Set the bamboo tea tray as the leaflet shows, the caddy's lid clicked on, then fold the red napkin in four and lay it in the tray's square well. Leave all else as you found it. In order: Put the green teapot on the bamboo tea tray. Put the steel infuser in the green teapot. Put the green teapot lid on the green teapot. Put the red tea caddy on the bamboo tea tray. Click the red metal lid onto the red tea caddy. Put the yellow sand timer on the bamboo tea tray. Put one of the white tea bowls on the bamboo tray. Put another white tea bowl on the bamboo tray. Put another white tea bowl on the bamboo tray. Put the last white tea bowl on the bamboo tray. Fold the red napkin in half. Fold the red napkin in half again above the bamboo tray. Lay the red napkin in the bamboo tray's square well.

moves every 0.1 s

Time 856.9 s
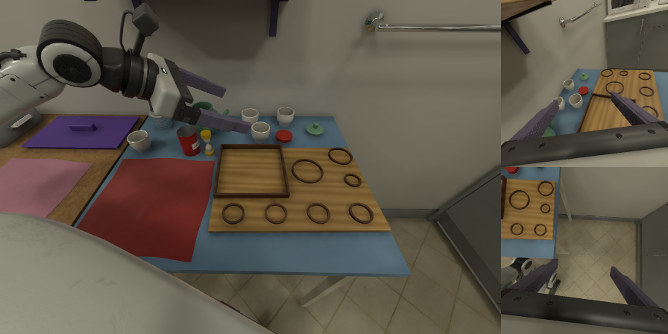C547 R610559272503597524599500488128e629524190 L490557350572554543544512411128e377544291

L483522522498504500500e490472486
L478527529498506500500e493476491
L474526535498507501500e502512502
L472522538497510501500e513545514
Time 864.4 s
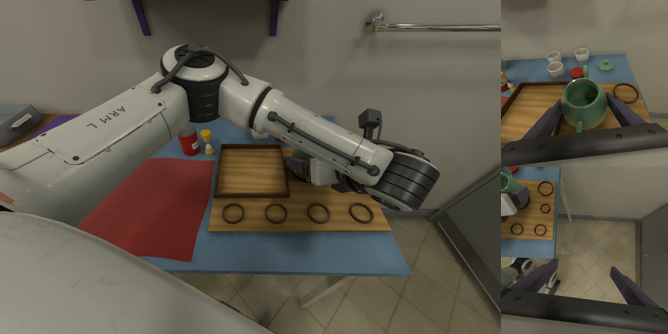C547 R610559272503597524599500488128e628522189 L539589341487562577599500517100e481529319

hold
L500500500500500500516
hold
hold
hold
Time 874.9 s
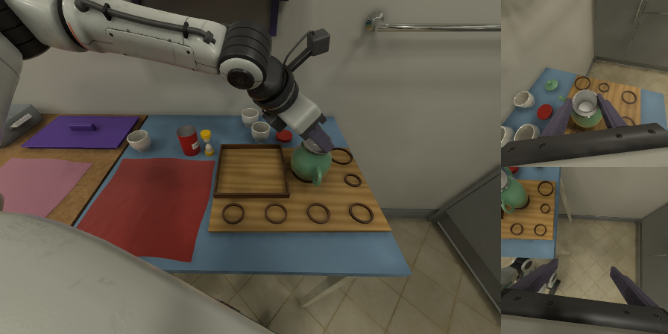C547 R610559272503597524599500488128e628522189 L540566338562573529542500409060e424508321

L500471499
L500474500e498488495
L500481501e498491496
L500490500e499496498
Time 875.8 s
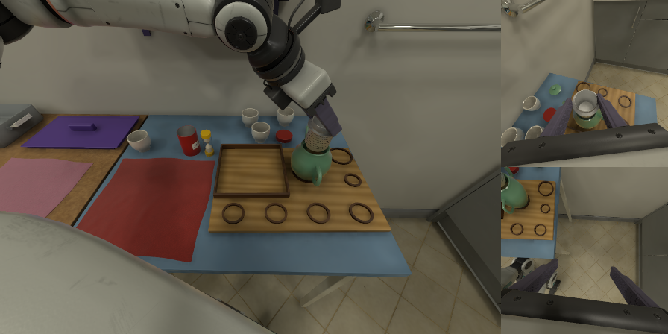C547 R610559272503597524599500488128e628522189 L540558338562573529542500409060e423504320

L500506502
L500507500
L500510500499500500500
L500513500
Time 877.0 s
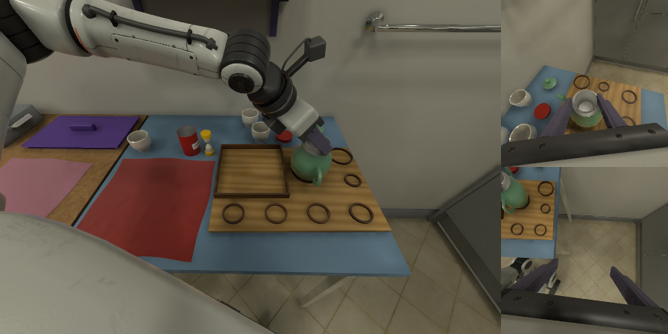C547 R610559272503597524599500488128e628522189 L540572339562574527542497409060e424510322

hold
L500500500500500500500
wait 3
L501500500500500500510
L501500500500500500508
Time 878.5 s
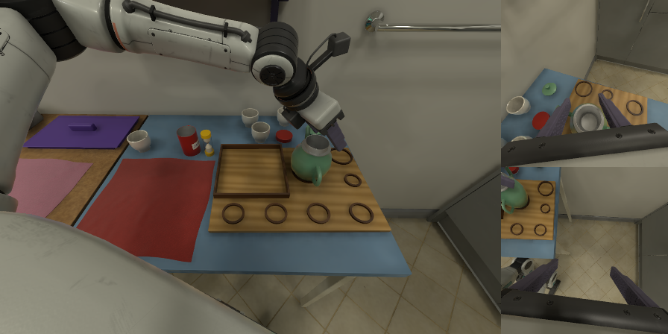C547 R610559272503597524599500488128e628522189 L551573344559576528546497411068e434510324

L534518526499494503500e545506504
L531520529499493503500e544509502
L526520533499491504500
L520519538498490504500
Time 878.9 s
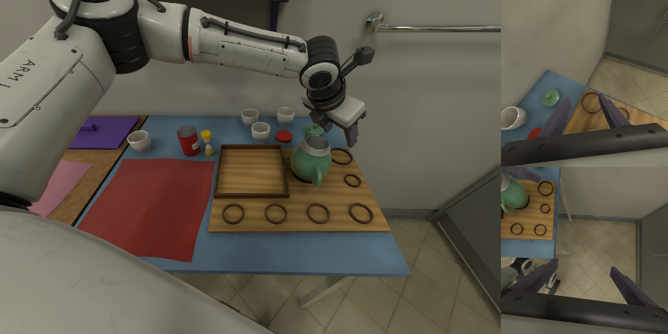C547 R610559272503597524599500488128e628522189 L563582358550580532556498417068e454514325

L511517541498489504500
L499512545498488505500
L490505545497488505500
L482500542497488504500
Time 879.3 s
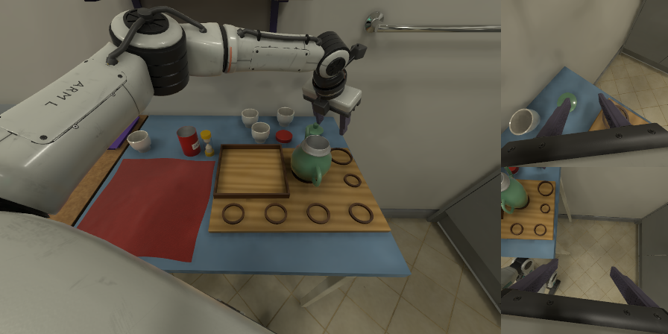C547 R610559272503597524599500488128e628522189 L561586379537586536571499430068e468522323

L481498536498490504500
L487501527498493503500
L495503517499495502500
L498502508
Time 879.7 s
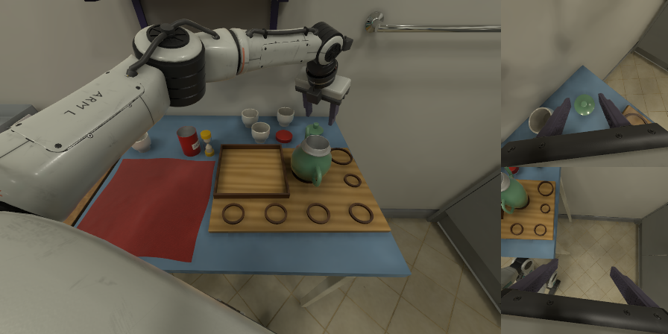C547 R610559272503597524599500488128e628522189 L557587387531588537577500436068e473525322

hold
hold
hold
L500508500500500500471
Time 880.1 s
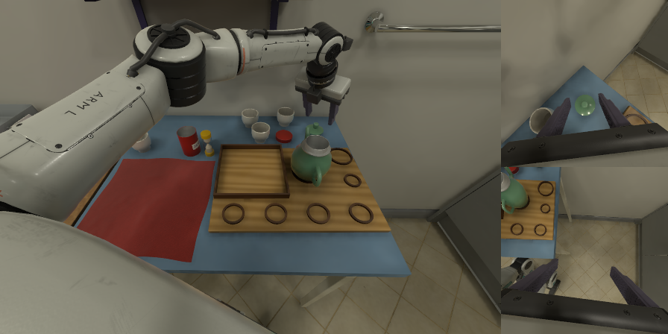C547 R610559272503597524599500488128e628522189 L557587387531588537577500436068e473525322

L500516500e500505500
L500519500e500505500
L500515500
L500509500
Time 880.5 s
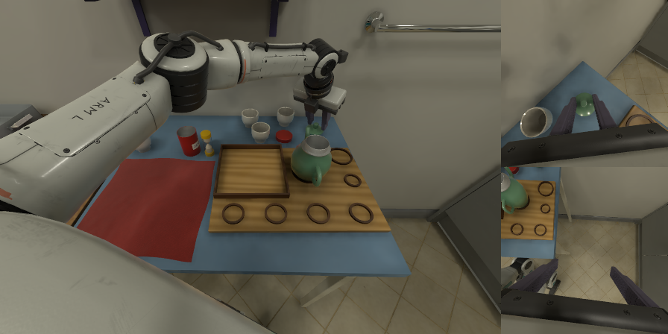C547 R610559272503597524599500488128e628522189 L557595387531588537577500436039e473527322

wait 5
L500500500500500500470
hold
hold
hold
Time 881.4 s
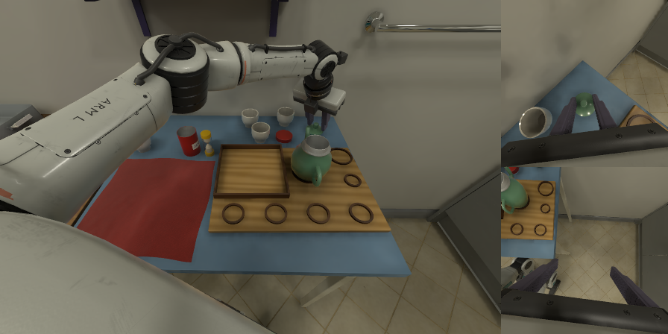C547 R610559272503597524599500488128e628522189 L557595387531588537577500436034e473528322

hold
hold
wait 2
L501497499
L501491498500499500500
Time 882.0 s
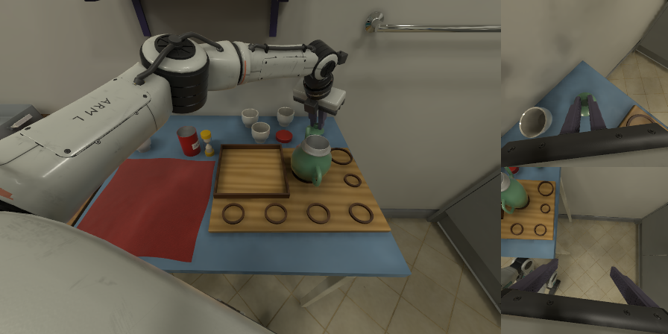C547 R610559272503597524599500488128e628522189 L557594387531588537577500436016e473527322

L503482491500497500500
L505476480500494500500
L505472471500492500500
L503469464500490500500
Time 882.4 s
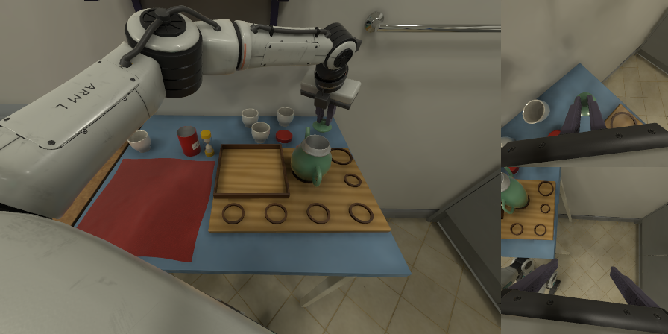C547 R610559272503597524599500488128e628522189 L559584379528587540582500442016e472519321

L498467461500490500500e496465492
L494468460499490500500e494465490
L489469460499490501500
L484470460499491501500
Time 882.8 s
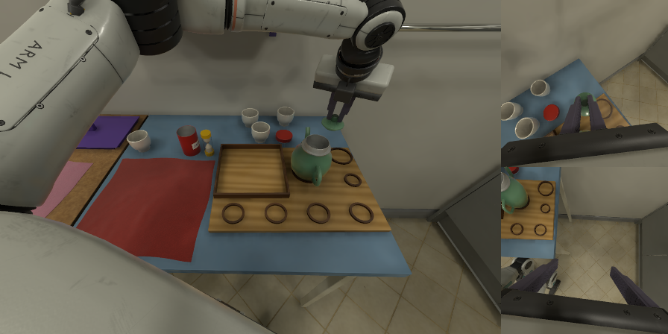C547 R610559272503597524599500488128e628522189 L557570361521587544590501456016e469504317

L479472461499493500500
L474476462499494500500e478473492
L472484464499496501500e478477493
L472496469499497501500e478485496
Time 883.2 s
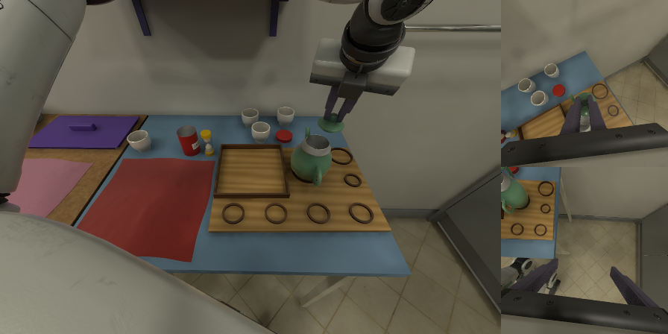C547 R610559272503597524599500488128e628522189 L546560345517587546593501464016e460493314

L478506479e483493499
L489512490
L497512497
L500507500499499500500
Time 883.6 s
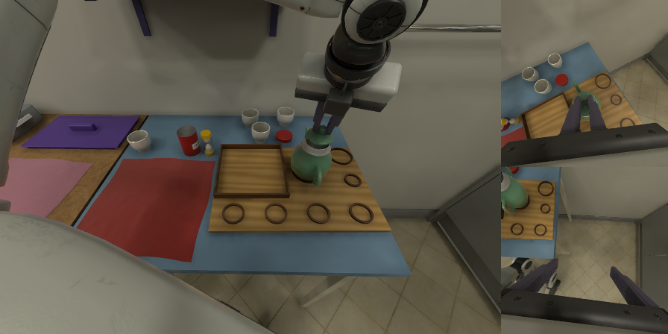C547 R610559272503597524599500488128e628522189 L540563339516588546594501465016e455491314

hold
hold
L499501499
L499503499
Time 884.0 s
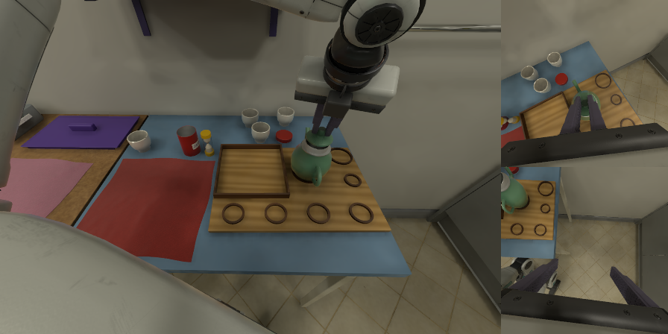C547 R610559272503597524599500488128e628522189 L540564339516588545594500466016e455492314

L499504500
L500504500
L500504500
L500505499
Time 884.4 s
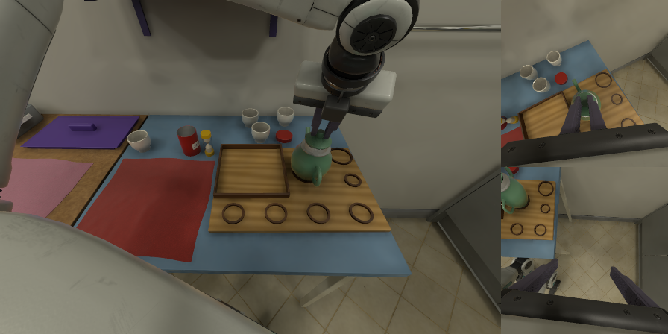C547 R610559272503597524599500488128e628522189 L540566339516588545594500466016e455492315

hold
hold
L500500500
hold
L500500500500500500540
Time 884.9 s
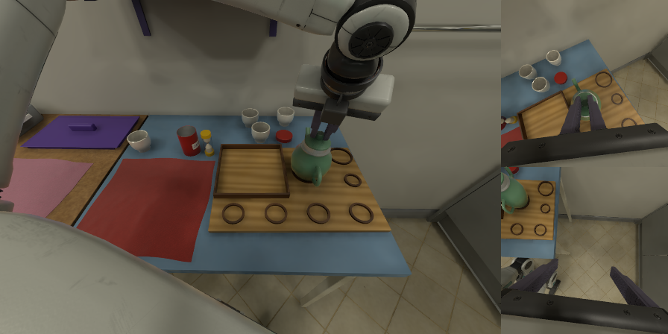C547 R610559272503597524599500488128e628522189 L540567339516588545594500466016e456493315

L500500500500500500540
L500500500500500500540
L500500500500500500540
L500500500500500500535
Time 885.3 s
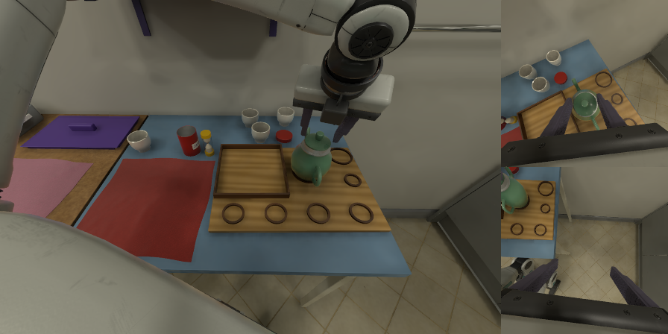C547 R610559272503597524599500488128e628522189 L540567339516588545594500466069e456493315

hold
hold
hold
L499498500
L498491498500499500500
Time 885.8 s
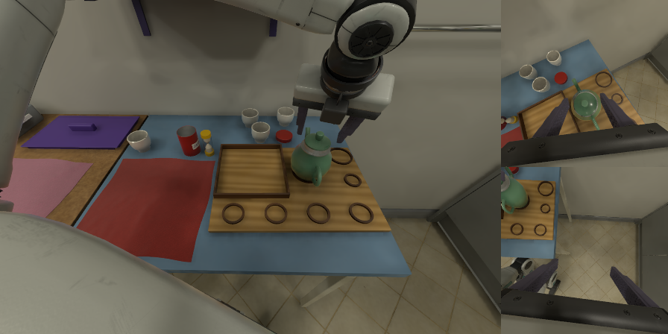C547 R610559272503597524599500488128e628522189 L540566338516588545594500466076e455493315

L494484497500497500500
L480482501501492500500
L466485507501487500500e479488494
L459492511501484500500e477490495
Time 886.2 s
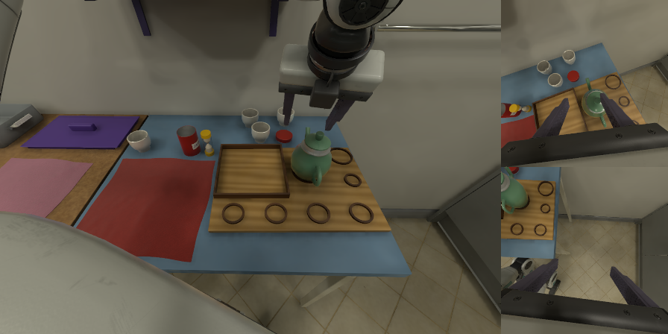C547 R610559272503597524599500488128e628522189 L529559340510587548598500480076e450488313

L459498512502483500500e479494497
L461502512502482500500e482497499
L462504512501482500500e485499499
L463505512501483501500e487499499
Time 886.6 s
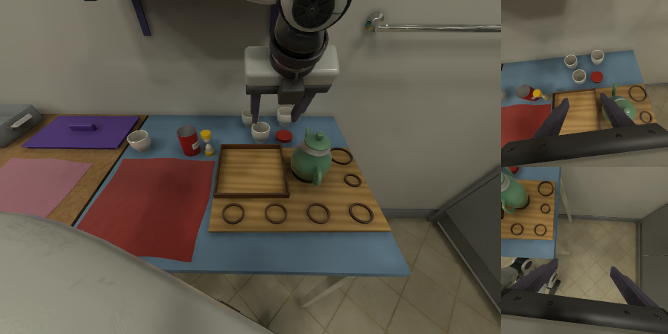C547 R610559272503597524599500488128e628522189 L511560346496586551600500508076e441487312

L464505511502483501500
L465506511502482501500
L466507511501482501500
L466507510501483501500
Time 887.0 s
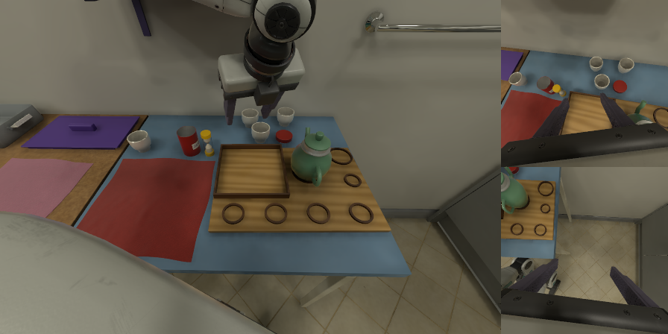C547 R610559272503597524599500488128e628522189 L496563350482585550594500534076e436488312

L466507510502483501500e490502500
L466508510502483501500e491502500
L466508510501483501500e491503501
L465509511501483501500e490505502
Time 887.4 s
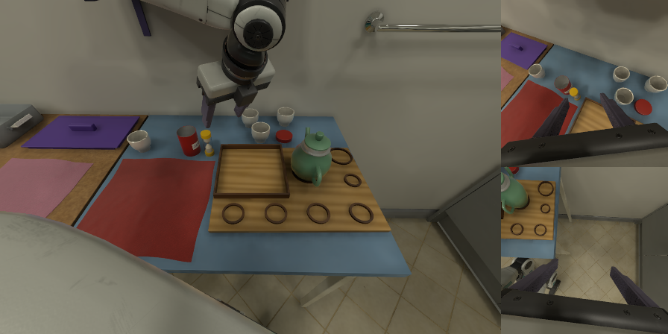C547 R610559272503597524599500488128e628522189 L480566355468583545582500558076e431489313

L464510511501483501500e490506502
L464511510501483501500e488510504
L463511510502483502500e485518508
L462513511501483502500
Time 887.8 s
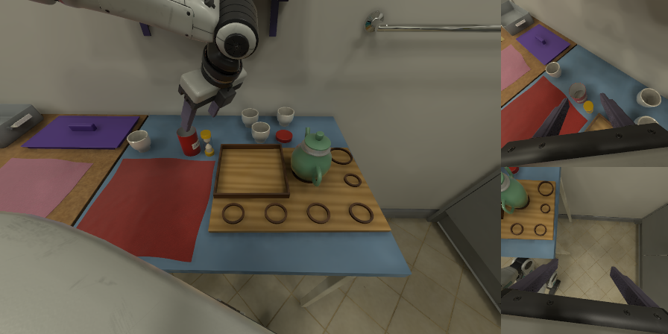C547 R610559272503597524599500488128e628522189 L464571360456582537564500577076e425494315

L463515511501485501500
L470513508501488501500
L479510505501492501500
L490505503
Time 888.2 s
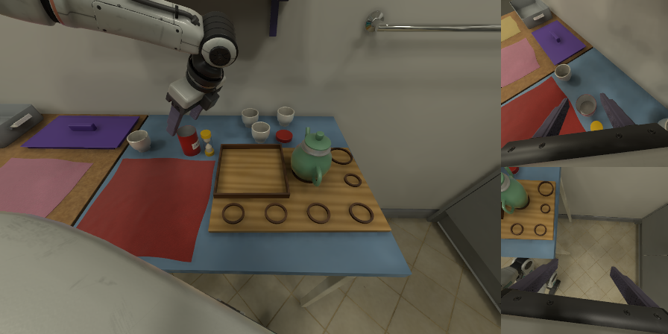C547 R610559272503597524599500488128e628522189 L452577363449581530550500586076e420499316

L497501501500499500500
L500500500
hold
L501501500
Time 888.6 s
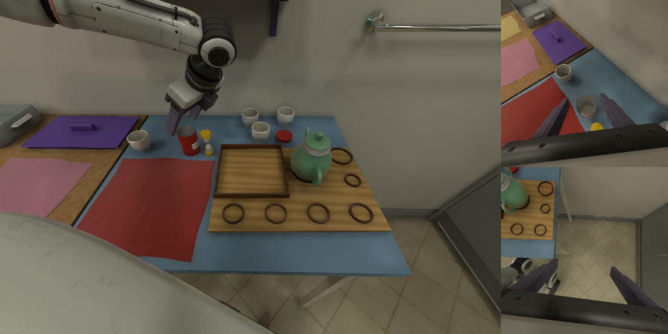C547 R610559272503597524599500488128e628522189 L452577363449581529550500587076e419500316

L501507500e500506503
L500514500e498514506
L500522500
L500526500
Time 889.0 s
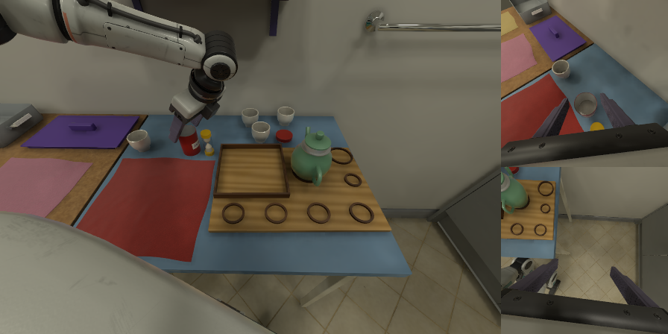C547 R610559272503597524599500488128e628522189 L452584363449581529550500587076e419504318

L500522500
L500515500e500511505
L500508500
hold
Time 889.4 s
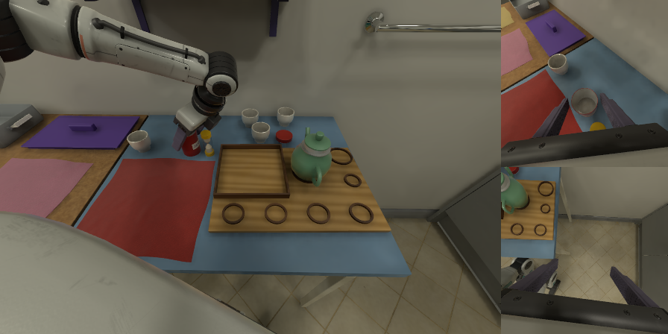C547 R610559272503597524599500488128e628522189 L452590363449581529550500587076e420509320

hold
hold
L500500500500500500469
hold
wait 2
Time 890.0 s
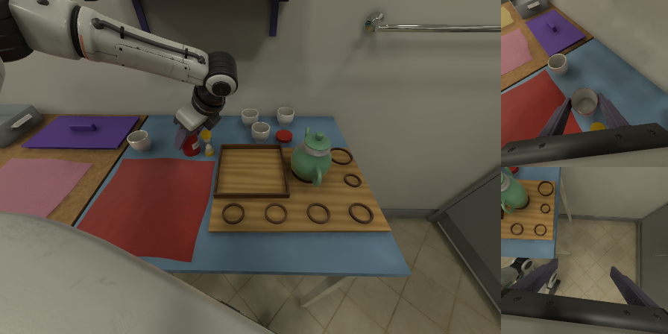C547 R610559272503597524599500488128e628522189 L452590363449581529550500587054e419509320

hold
hold
L500496500
L500490500
L500479500500503500500
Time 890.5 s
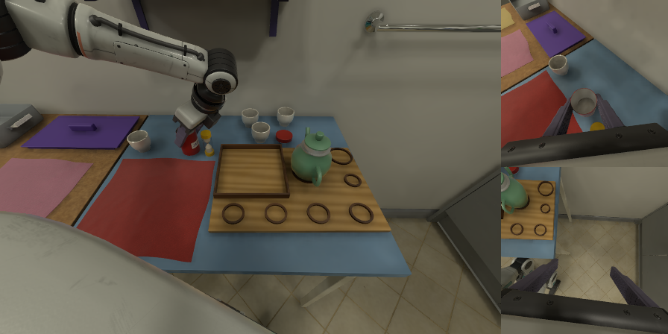C547 R610559272503597524599500488128e628522189 L452588363449581529550500587054e419508320

L501468501500508500500
L502461500500512500500
L504459498500515500500e484484485
L512462496500517501500e489484487
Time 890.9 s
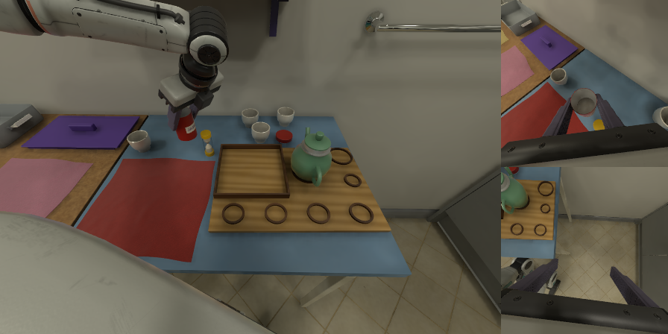C547 R610559272503597524599500488128e628522189 L453570363457581540567499574054e412500313

L522468495500518501500e498486491
L531476495500518500500e505487495
L537483496500518500500
L541488497500518500500
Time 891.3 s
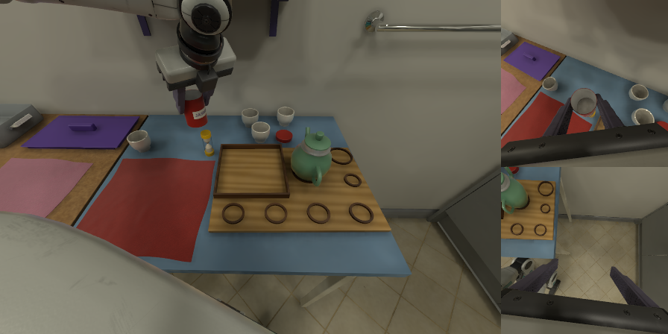C547 R610559272503597524599500488128e628522189 L466560361467581549583500555054e414496312

L542492498500518500500
L543493498500518500500
L544494498500518499500e517494502
L545496498500518499500e517494502
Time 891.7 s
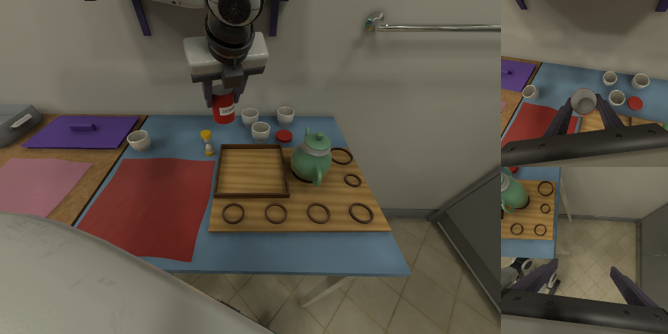C547 R610559272503597524599500488128e628522189 L487557360484581557596500527054e425493314

L546496498500519499500e519496503
L547497498500519500500e520498504
L550497498500518500500e523500504
L552498497500518499500e525501504
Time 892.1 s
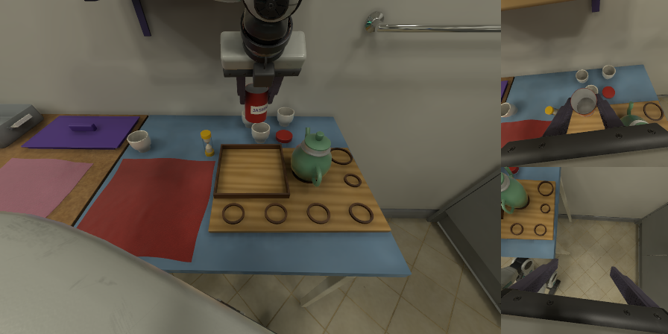C547 R610559272503597524599500488128e628522189 L506556359498581559600501502054e433493316

L554499497500518499500e527502504
L554501497500517499500e530504504
L554503496500515499500e532506503
L553506496501514499500e533507502
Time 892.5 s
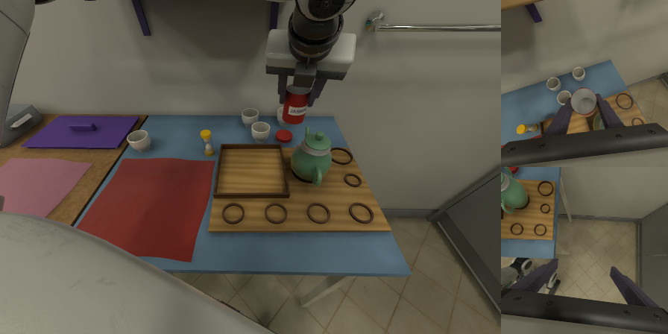C547 R610559272503597524599500488128e628522189 L530556357513581557597500477054e446494317

L553508496501513499500e535508501
L551512496500511500500
L550517496500510500500
L545525496501509499500
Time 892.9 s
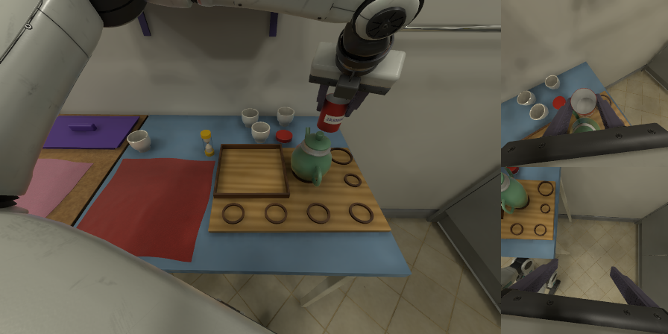C547 R610559272503597524599500488128e628522189 L554562355523582553592501460054e463500317

L539533496501507499500
L529537497500506499500e523520500
L518539498500505499500e515517501
L508534500500503499500
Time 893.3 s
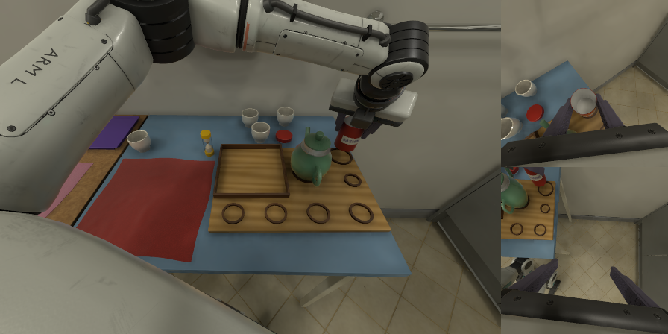C547 R610559272503597524599500488128e628522189 L567578353529581551587500451054e474509317

L503524500
L501514500500501500500
hold
L499501500
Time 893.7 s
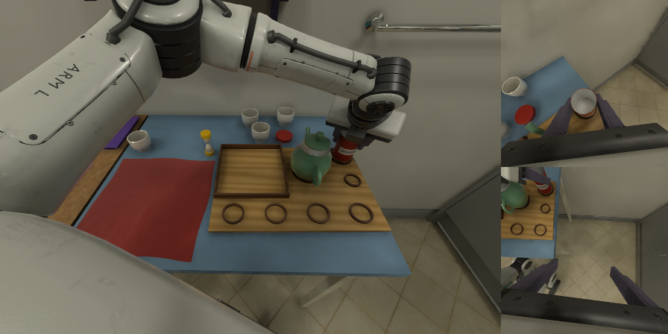C547 R610559272503597524599500488128e628522189 L568585354530581551586500450054e475512318

hold
hold
L499502501
L498504502
L498505502
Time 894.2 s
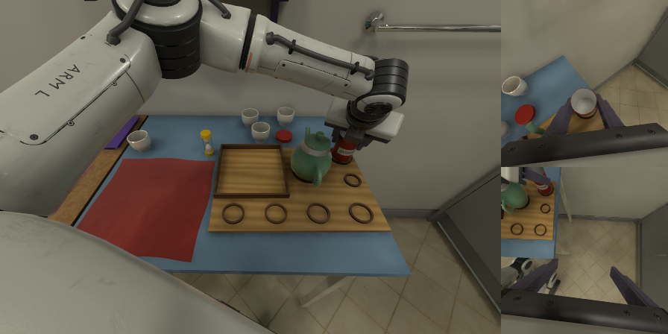C547 R610559272503597524599500488128e628522189 L568586354530581551586500450054e475513318

L500505501
L500503500
hold
L500500500
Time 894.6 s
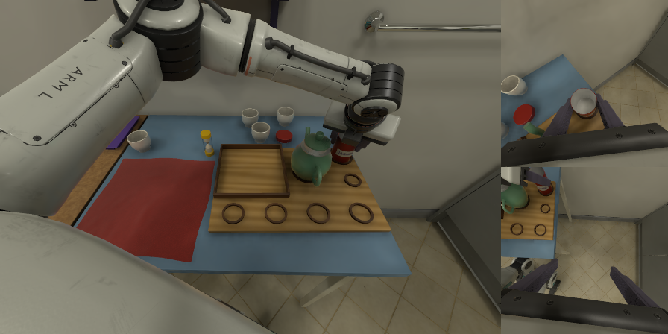C547 R610559272503597524599500488128e628522189 L567587354530581551586500450054e475514319

hold
L500500499500500500523
hold
L500500500
hold
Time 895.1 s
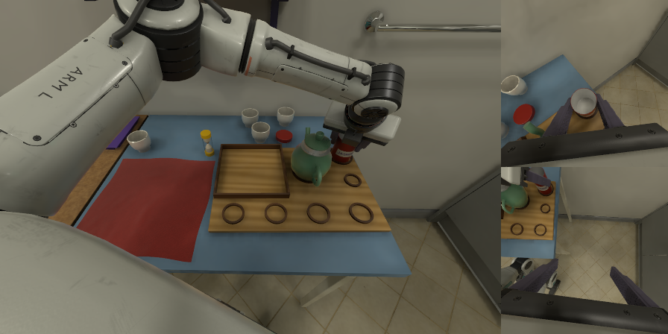C547 R610559272503597524599500488128e628522189 L567587354530581551586500450057e475514319

hold
hold
L500499500
L498490497
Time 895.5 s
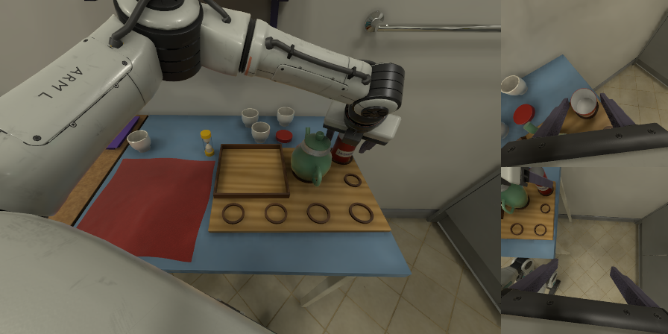C547 R610559272503597524599500488128e628522189 L567586354530581551586500450077e475514319

L497479495
L496468495
L496464499e493481496
L500481519499502501500e498495499
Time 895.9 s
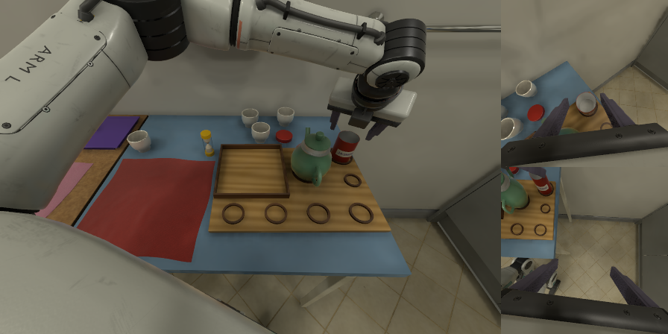C547 R610559272503597524599500488128e628522189 L566573354530581551586500449077e472507318

L504503539498503501500e504515504
L499520547497504502500e503526508
L491525543497506502500e498526510
L478526537496508503500e486521511
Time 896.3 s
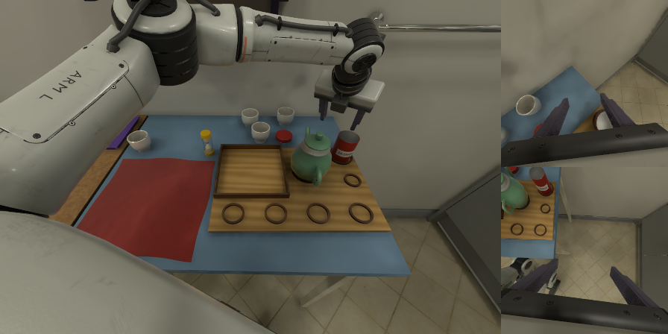C547 R610559272503597524599500488128e628522189 L564581373531585544582500443077e472516321

L468526530496509503500
L459521518495509504500
L452514505495510505500
L449506496495511505500
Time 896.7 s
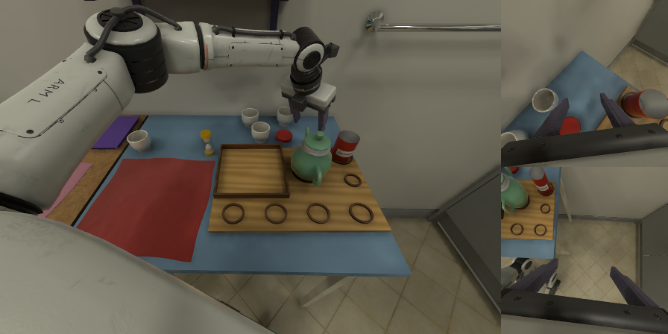C547 R610559272503597524599500488128e628522189 L544589379531589533572500431077e458521326

L451503490495511505500e457495505
L463503492496508504500e469497502
L475504496497505503500e481501501
L487504499
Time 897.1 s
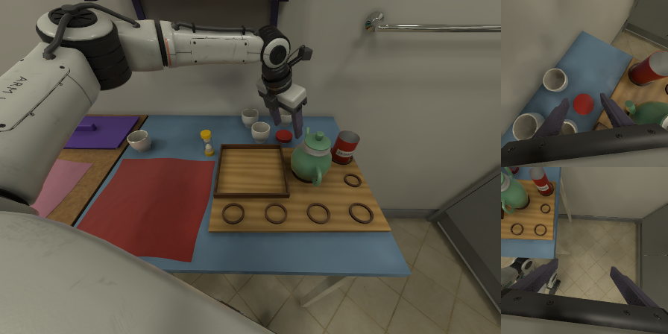C547 R610559272503597524599500488128e628522189 L529591376530592525564500423077e442521328

hold
L500500499499500501500
hold
hold
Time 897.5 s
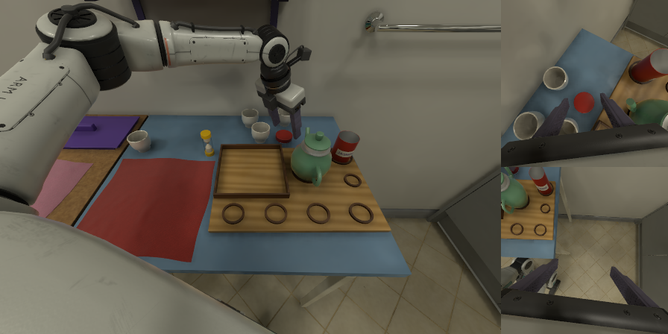C547 R610559272503597524599500488128e628522189 L529591376529593524564500423077e442521328

L500508500
L500516501
L500518501
L500515500
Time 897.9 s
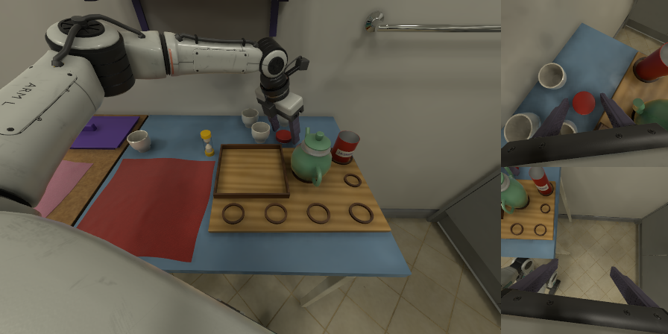C547 R610559272503597524599500488128e628522189 L529598376529593524564500423077e443525328

L500508500
hold
hold
L500500500500500500469
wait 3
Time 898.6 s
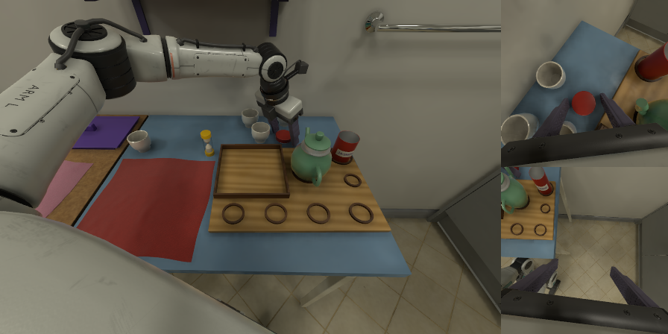C547 R610559272503597524599500488128e628522189 L529599376529593524564500423067e443525328

hold
hold
hold
L502495500
